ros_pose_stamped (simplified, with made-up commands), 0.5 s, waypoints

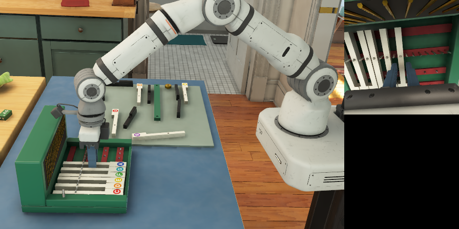R 700 109 929, 0 0 -100, -10 -99 0, 19. Camera 647 1046 1571, -15 -87 -47, -99 14 5
pose: {position: {x: 0.7000, y: 0.1089, z: 0.9293}, orientation: {x: -0.999, y: 0.052, z: -0.001, w: 0.000}}
gripper: {position: 0.0185}

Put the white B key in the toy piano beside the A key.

pose: {position: {x: 0.6710, y: 0.0842, z: 0.9727}, orientation: {x: -0.974, y: 0.226, z: -0.002, w: 0.000}}
